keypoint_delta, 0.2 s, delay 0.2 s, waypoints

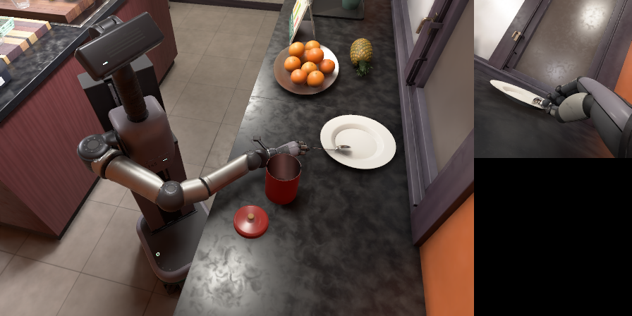R 209 859 745, 73 55 40, 65 -74 -16, 0, tips 10 39 102, 20 44 105, 4 43 106, -8 36 47. Camera 909, -2 77 64, 100 3 0

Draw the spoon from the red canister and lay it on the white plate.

R500500500500500500500500500t504502498i500500499m501499496r500499503
